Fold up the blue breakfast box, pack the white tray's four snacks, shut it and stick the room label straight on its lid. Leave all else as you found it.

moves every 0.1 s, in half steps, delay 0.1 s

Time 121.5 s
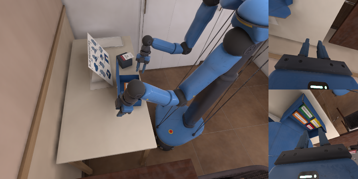C553 R515704450483589458594503467036e602675485 L485673347465593506522515403029e567665365

R438486567486480499500 L494510544549470488500
R438486569486482499500 L494508544549472486500
R438488569486482499500 L494508544550472482500
R438488569484480501500 L495508542548476476500
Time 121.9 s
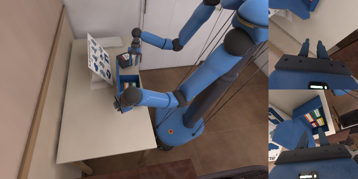C553 R501701465491584446598499481036e586671489 L483675357469589533545544423029e565664363

R434486565484480501500 L497506540546478474500
R431486555486482499500 L497504540546478472500
R429484534486482499500 L497506538547480468500
R428484516488484499500 L497504538545484466500
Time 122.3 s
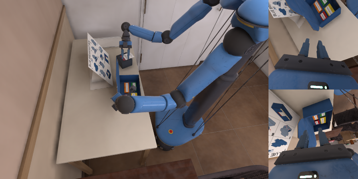C553 R486698478500576435600497497036e566661498 L482677367479578559568555451029e563662361

R435486507490488499500 L497502538543486465500
R448488502492490499500 L499504538543488463500
R472492500496494500500 L499502538543492461500
R492498499 L497500538543494461500
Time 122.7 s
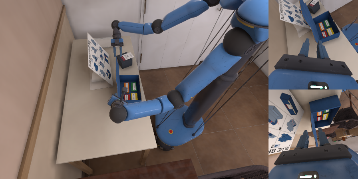C553 R473695480507571430600497507036e547643503 L481678375492558581586545476029e559659359

L497500538541494461500
L497500538541496459500
L495500540543496461500
L493502540543492463500
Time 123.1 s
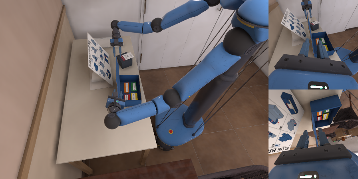C553 R473695480507571430600497507036e545641503 L480678383503530595597522490029e553655358

L489502537541484465500
L487502535537478469500
L494502522522484480500
hold
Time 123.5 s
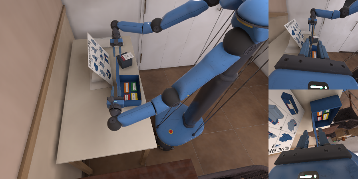C553 R472695479507571430600497507036e545641503 L478679391495501600600498505029e553655359

L500498500
hold
hold
hold
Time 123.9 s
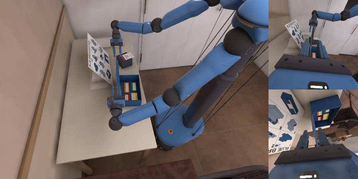C553 R472695479507571430600497507036e545641503 L478679392493500600600497507029e554656360

R502526474500500500492 L497498532
R504550452500500500484 L495498562500500500491
R506548452 L497500562
R503532468 L496500544
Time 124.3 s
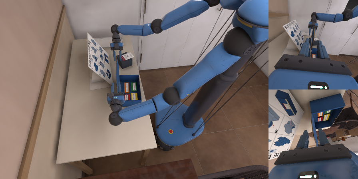C553 R473702473507571430600496507032e545641501 L477679400494500600600497506027e555657363

R501516484 L498500524
R500504494
hold
R502500500500500500480 L500498498500500500480
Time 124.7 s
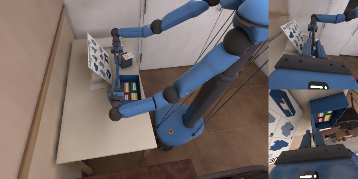C553 R473705470507571430600497507020e545641499 L477679405494500600600497506020e555658366

hold
hold
hold
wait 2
L506500500501500516500
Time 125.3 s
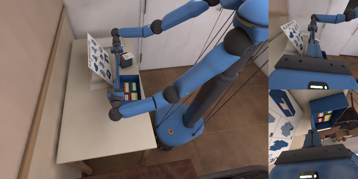C553 R473705470507571430600497507006e545642499 L477679404494500600600496506002e555658366

L514500501499500534500
L522504502498500552500
L526506502497500566500
L528512502496500576500
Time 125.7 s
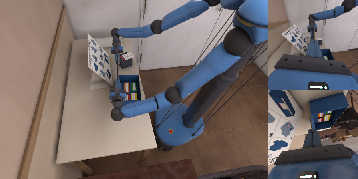C553 R473705470507571430600497507006e545642499 L480679405493500600596525506002e558660366

L526516502495500580500
L524520502495500580500
L520524502493500580500
L516526501493500580500
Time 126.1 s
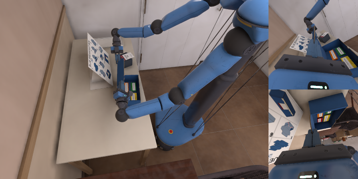C553 R473705470507571430600497507006e545642499 L486682405493499600566575505002e564664368

L514530501494500578500
L508530501494500578500
L504532500494498578500
L500532500493498580500
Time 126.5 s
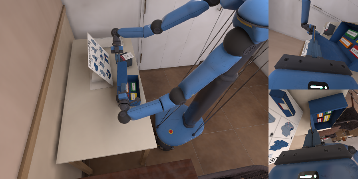C553 R473705470507571430600497506006e545642499 L488688405494499600513599502002e565665368

L494532500494498578500
L490530499494498576500
L488528499494498574500
L486522499495498564500
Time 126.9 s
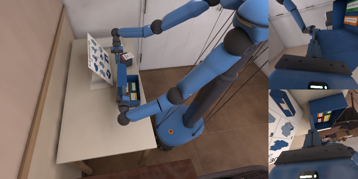C553 R473705470507571430600497506006e545642499 L487695405494499600456590498002e561662367

L488518499496498552500
L492512499497498534500
L496506500499498516500
L498502500498498506500
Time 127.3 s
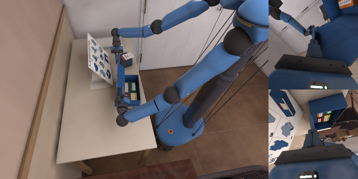C553 R473705470507571430600497507006e545642499 L485698405494499600429571496002e556659365

hold
hold
L504496500501500482510
L508488501503500460522
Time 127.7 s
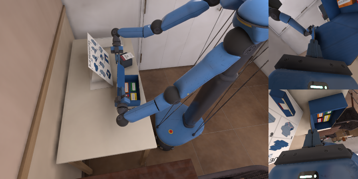C553 R473705470507571430600497507006e545642499 L485698405493500600430571495002e556659365

L512482501505500442500
L514478499504500432532
L512474497504500426500
L509470491506500422500
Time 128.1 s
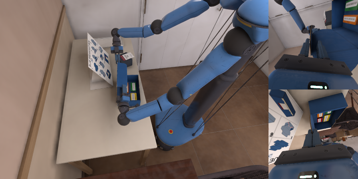C553 R473705470507571430600497507006e545642499 L488694405493500600467595497034e562663367

L504468474506500422500
L502470456506500422500
L496472448506500426500
L494476449503502436506
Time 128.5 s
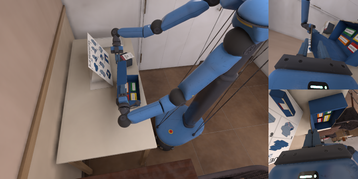C553 R473705470507571430600497507006e545642499 L488686397493500600532595502034e564663364

L494484455494510471500
L493494461485518513500
L492502473481520541500
L493508483477518556500
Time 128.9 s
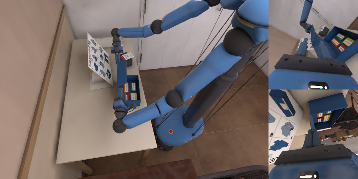C553 R473705470507571430600497507006e545642499 L487685389502507600536593492040e558659360

L495512490475518562500
L493512487475518562500
L493512487477520562500
L493510487477524562500
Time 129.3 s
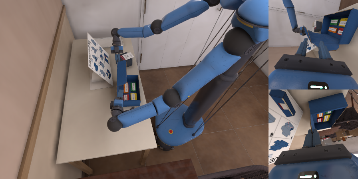C553 R473705470507571430600497507006e545642499 L485687386507528596488596473040e554655358

L493512487477526560500
L491512487477526558500
L491510485479530558500
L491510485481532557500
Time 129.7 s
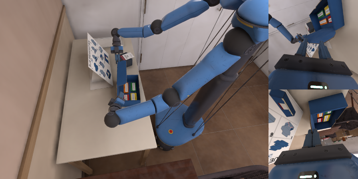C553 R473705470507571430600497507006e545642499 L483690383508547588442574466040e553655359

L491510485481534557500
L491510485481536557500
L489510485483536557500
L489512489483534555500
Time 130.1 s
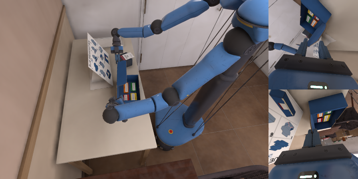C553 R473705470507571430600497507006e545642499 L481692379507563578410537478040e553655360

L489526507486526547500
L492540527489518537488
L495542536494508520500
L497538536498502506480
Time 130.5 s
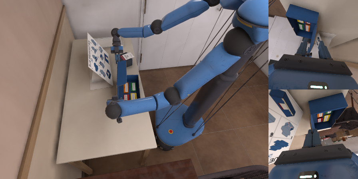C553 R473705470507571430600497507006e545642499 L479700383498571571400504493040e557659365

L499532532
L500524526500500500468
L501514514
hold
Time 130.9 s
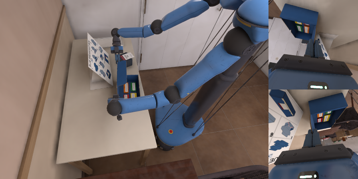C553 R473705470507571430600497507006e545642499 L479705388498571571400503494007e557660367

hold
hold
hold
R504500498500514500500 L506504504500486500500
R510500499500528500500 L512504505500472500500
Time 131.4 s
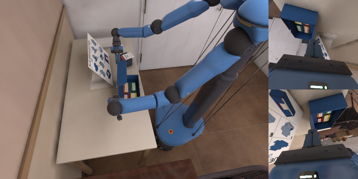C553 R473705470506571430600497505006e545642499 L479705388497571571400503492006e557660367

R516500497500534500500 L518504505500466498500
R516500497502534500500 L520504506498464498500
R516500495502536500500 L517504507498462500500
R515500493502536500500 L515504509498462500500
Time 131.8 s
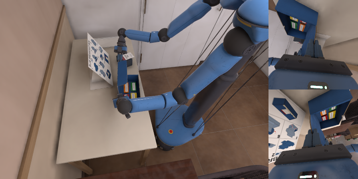C553 R476705470488571431598497480006e560656497 L482705389479571567406503467006e569667370

R515500491502536500500 L513502509500464500500
R515500489502536500500 L513502511500464500500
R515500487502536502500 L513502513500464500500
R513500487500536502500 L515502513500464500500
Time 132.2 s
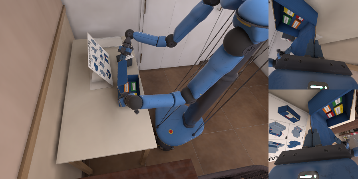C553 R480705469467572439587498451006e578668493 L485705390459571557420502439006e587673375

R513500487500536502500 L513502513500464500500
R513500487500536502500 L511502515498464500500
R511500485500536502500 L511504515500464502500
R511500485500536502500 L511504515500464502500
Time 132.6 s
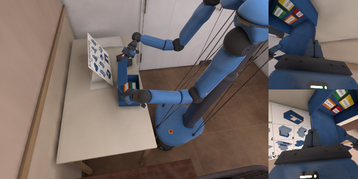C553 R482705467452571449572499431006e588671490 L487705393446571544437501422006e596675378

R511502485500536502500 L509504515500464502500
R509502485500534502500 L509504515500464502500
R509500485500534502500 L509504515500464502500
R509500485500536502500 L507504515502464500500
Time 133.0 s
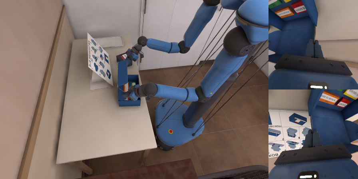C553 R485706465439571464551501414006e599674487 L490705396434570528461499408006e606676380

R507500485498536504500 L505504514502464502500
R505500482498534504500 L505504514502462502500
R505500482498534504500 L505504516502464502500
R505502484498536504500 L503504516502464502500
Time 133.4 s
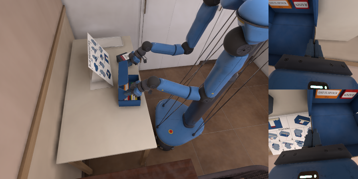C553 R487706462430569482526501403006e605675486 L491705399428569509487500401006e611675379

R505502484498536504500 L501504516502464502500
R505502484498532506500 L503506514502466506500
R513508489497520518500 L511512507501478516500
R522514496498508530500 L520518502500492528500
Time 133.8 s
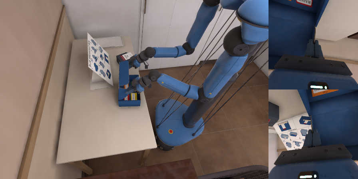C553 R488706459424565499501500400006e607675485 L492706402424565491512501401006e610675378

R528518500497500534500 L526522500497498534500
R526520502497498534500 L528522502497500534500
R522520500500500530500 L522522502498500530500
R518518499500500526500 L516520501500500526500
